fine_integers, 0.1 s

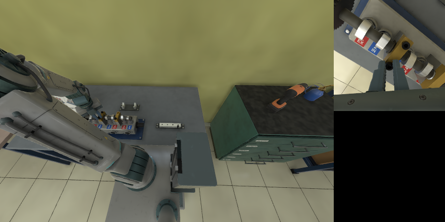R 350 -279 195, 0 0 -100, -76 -65 0, 11. Base. Head -89 54. Camera -75 78 765, 1 -58 -81, -100 -2 0
35037,-27933,19494,28522,-13084,46,1135,0,0,0,-15474,9472

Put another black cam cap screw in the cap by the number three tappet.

34945,-27936,19086,28542,-13051,25,2635,6,-2,4,-15459,9470
